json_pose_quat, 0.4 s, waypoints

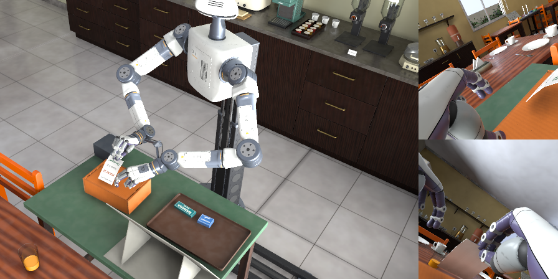R 592 63 174, 83 37 -42, 39 16 91, 0, tips 15 41 124, 23 52 125, 6 52 125, -10 43 56, -22 42 51. L 622 201 149, 42 -31 -85, -89 6 -45, 62, tips 15 -9 124, 24 -85 125, 7 -86 125, -10 -40 66, -21 -39 60. Base. Camera 1167 1436 1445, -48 -62 -62, -82 57 7
{"right": {"position": [0.592, 0.063, 0.174], "rotation": [0.292, 0.462, 0.705, 0.452], "gripper": 0.000, "thumb": [0.015, 0.041, 0.124], "index": [0.023, 0.052, 0.125], "middle": [0.006, 0.052, 0.125], "ring": [-0.010, 0.043, 0.056], "little": [-0.022, 0.042, 0.051]}, "left": {"position": [0.622, 0.201, 0.149], "rotation": [0.057, -0.632, 0.727, -0.263], "gripper": 0.062, "thumb": [0.015, -0.009, 0.124], "index": [0.024, -0.085, 0.125], "middle": [0.007, -0.086, 0.125], "ring": [-0.010, -0.040, 0.066], "little": [-0.021, -0.039, 0.060]}, "base": [0.000, 0.000, 0.000]}

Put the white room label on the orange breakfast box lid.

{"right": {"position": [0.590, 0.062, 0.139], "rotation": [0.296, 0.460, 0.706, 0.451], "thumb": [0.016, 0.055, 0.119], "index": [0.021, 0.044, 0.121], "middle": [0.006, 0.045, 0.122]}, "left": {"thumb": [0.015, -0.008, 0.124]}}
